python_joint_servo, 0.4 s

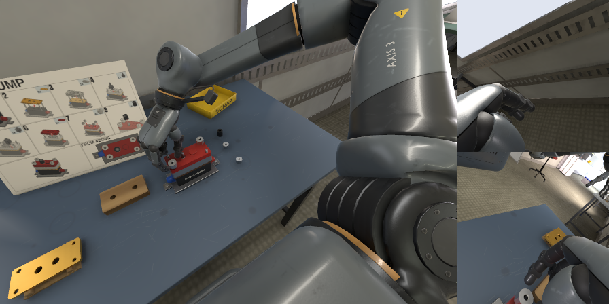R joints 121 69 -125 108 -20 56 91, 432 -59 946, -1 -2 -100, -37 93 -2, 16, tips 16 24 123, 26 69 125, 6 44 75, -13 40 67. L joints -35 59 64 135 61 -101 45, 312 566 1011, 0 1 -100, -70 -71 -1, 96, tips 17 13 122, 29 -106 123, 6 -107 125, -18 -107 121. Torso joints 532. Base. Camera 117 -41 1285, 57 -35 -74, -52 -85 0
right.servo_j([2.111, 1.197, -2.187, 1.890, -0.358, 0.969, 1.583])
right.gripper.move(0.016)
right.move_thumb(0.016, 0.024, 0.123)
right.move_index(0.026, 0.069, 0.125)
right.move_middle(0.006, 0.044, 0.075)
right.move_ring(-0.013, 0.040, 0.067)
left.servo_j([-0.617, 1.036, 1.123, 2.348, 1.057, -1.762, 0.778])
left.gripper.move(0.096)
left.move_thumb(0.017, 0.013, 0.122)
left.move_index(0.029, -0.106, 0.123)
left.move_middle(0.006, -0.107, 0.125)
left.move_ring(-0.018, -0.107, 0.121)
torso.move(0.532)
base.move(0.000, 0.000, 0.000)

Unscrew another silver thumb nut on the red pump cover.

right.servo_j([2.096, 1.279, -2.178, 1.976, -0.435, 0.816, 1.784])
right.gripper.move(0.008)
right.move_thumb(0.016, 0.028, 0.123)
right.move_index(0.025, 0.062, 0.125)
right.move_middle(0.006, 0.043, 0.074)
left.servo_j([-0.617, 1.035, 1.124, 2.349, 1.056, -1.761, 0.778])
